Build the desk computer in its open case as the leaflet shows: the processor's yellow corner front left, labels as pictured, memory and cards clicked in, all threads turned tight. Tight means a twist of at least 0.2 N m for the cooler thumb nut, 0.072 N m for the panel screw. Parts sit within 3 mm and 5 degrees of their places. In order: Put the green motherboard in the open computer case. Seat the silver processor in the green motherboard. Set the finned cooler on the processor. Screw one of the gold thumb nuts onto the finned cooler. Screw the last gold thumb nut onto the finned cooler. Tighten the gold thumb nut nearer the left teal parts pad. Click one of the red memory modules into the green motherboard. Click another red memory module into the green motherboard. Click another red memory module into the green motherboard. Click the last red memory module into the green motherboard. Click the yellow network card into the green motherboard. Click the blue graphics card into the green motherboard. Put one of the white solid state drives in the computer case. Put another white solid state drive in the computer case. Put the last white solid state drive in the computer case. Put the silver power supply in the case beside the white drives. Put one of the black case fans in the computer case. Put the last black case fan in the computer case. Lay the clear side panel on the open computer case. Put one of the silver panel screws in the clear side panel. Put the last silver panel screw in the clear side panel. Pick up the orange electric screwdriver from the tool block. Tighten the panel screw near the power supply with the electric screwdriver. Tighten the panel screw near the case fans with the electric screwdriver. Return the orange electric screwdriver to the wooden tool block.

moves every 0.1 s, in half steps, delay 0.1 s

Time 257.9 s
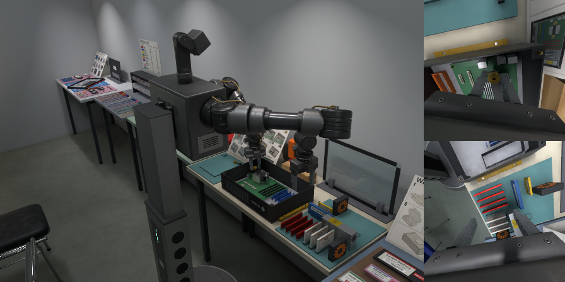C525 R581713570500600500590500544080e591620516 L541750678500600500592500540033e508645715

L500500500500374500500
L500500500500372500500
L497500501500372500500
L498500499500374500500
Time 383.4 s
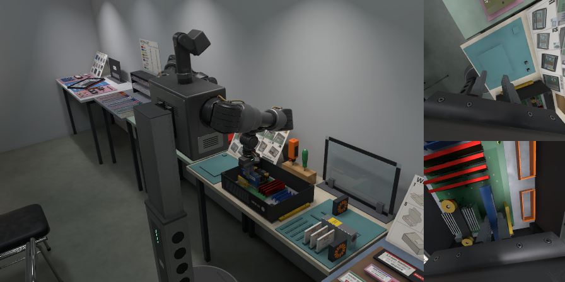C525 R532751658500600500417500444014e566654616 L482713726500600500600500492033e437616756

R501514498
R502514501
R500514500
R498512499
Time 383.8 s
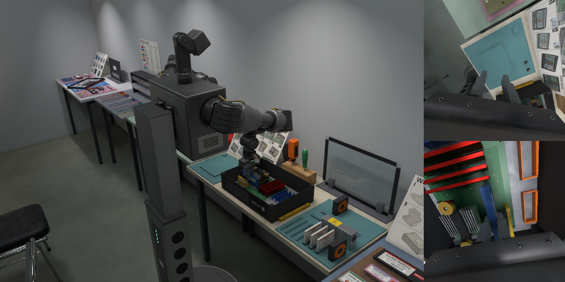C525 R532754658500600500417500444014e565656616 L482713726500600500600500492033e437616756

hold
hold
hold
R502512501
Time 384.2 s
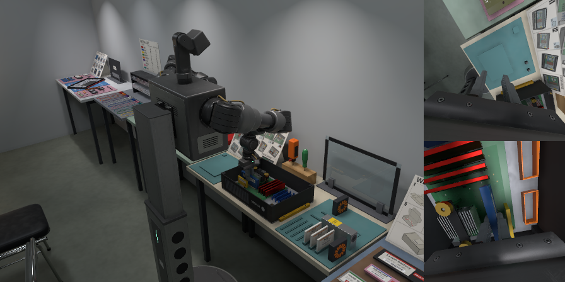C525 R532754658500600500417500444014e564656616 L482713726500600500600500492033e437616756

R502518501
R502520501
R503522499501502498500
hold
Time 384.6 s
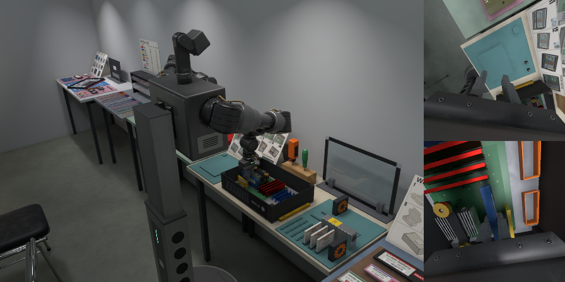C525 R532756658500600500417500444014e564657616 L481713726500600500600500492033e437616756

hold
hold
R502510501
R502502501
R502496501e499492504
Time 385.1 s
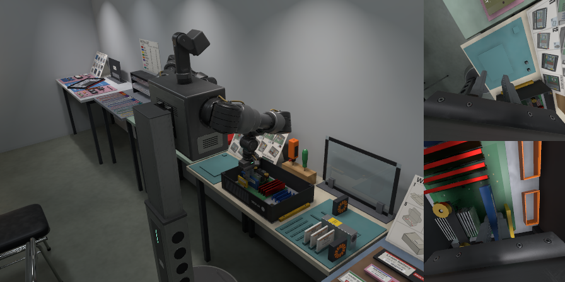C525 R532756658500600500417500444014e564657616 L481713726500600500600500492033e437616756

R502494501
R502492501
hold
hold
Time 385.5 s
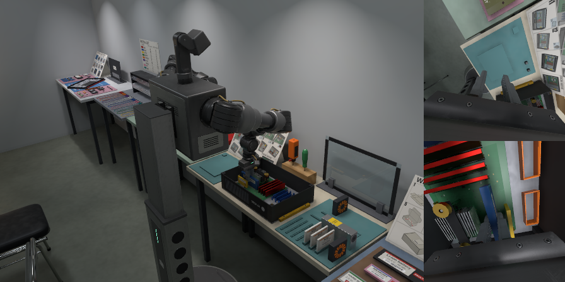C525 R532755658500600500417500444014e564656616 L482713726500600500600500492033e437616756

hold
R502498501
R502500501
R502502501
hold
